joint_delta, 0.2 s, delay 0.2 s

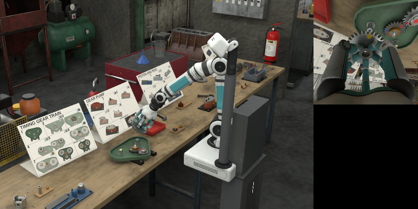R joints -14 -3 134 -2 16 -53, 536 120 164, 53 13 -84, 27 91 31, 31, tips 0 -24 146, 23 -8 145, 14 19 145, -13 18 145, -22 -7 145. Torso joints 627. Base. Camera -813 1761 1247, 55 -73 -41, -80 -60 0

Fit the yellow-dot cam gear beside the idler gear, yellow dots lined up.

R403509486531505429485t500523486i470509479m483476481r517477481l528506481 B500500500
